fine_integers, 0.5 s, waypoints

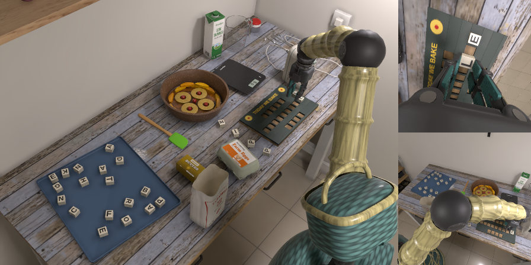R 426 -818 91, 1 1 -100, -99 16 -1, 27. Base. Camera 147 506 1217, 33 -59 -74, -85 -52 4
42605,-81765,9091,-20214,23851,31,2687,0,0,0

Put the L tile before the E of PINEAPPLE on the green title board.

41792,-82944,6977,-20253,23900,-19,13,-14,1,-15
